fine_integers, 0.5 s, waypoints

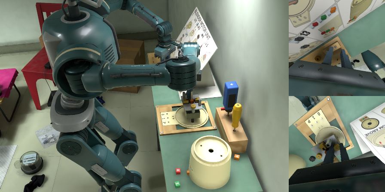R 435 -36 907, 1 0 -100, 31 95 1, 19. L 374 268 852, 0 1 -100, -72 -69 0, 25. Base. Camera 217 -1039 1734, 2 78 -63, 99 -8 -7
43515,-3569,90714,4895,30924,81,1883,37353,26776,85180,-28843,12305,27,2464,0,0,0

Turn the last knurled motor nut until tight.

43578,-3637,90765,373,31320,119,3383,37358,26764,85203,-28844,12299,20,2464,-1,-16,-1
